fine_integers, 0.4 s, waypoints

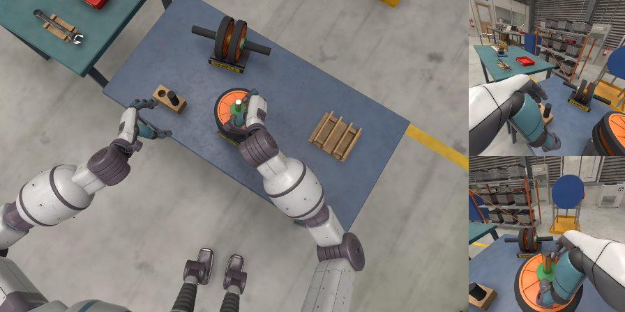R 735 28 241, 21 52 -83, 93 -36 1, 30, tips 24 24 137, 24 93 138, 8 56 80. L 639 278 258, 44 -49 -76, -76 -65 -2, 95, tips 22 -2 153, 30 -116 155, 5 -119 154. Camera 408 -39 1154, 18 5 -98, 21 -98 -1
73477,2765,24079,-22457,-15469,-6924,3023,2400,2352,13679,2420,9262,13801,849,5568,7986,63921,27781,25765,24588,-11410,9301,9460,2177,-234,15340,2955,-11589,15496,549,-11879,15432

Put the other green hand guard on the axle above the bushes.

72921,603,25079,-22360,-15445,-6879,4028,2210,1619,14652,2195,10029,14814,849,5396,9015,68599,29813,17765,25710,-7927,11609,6630,2139,-1839,15348,2955,-10374,15459,553,-10104,15440
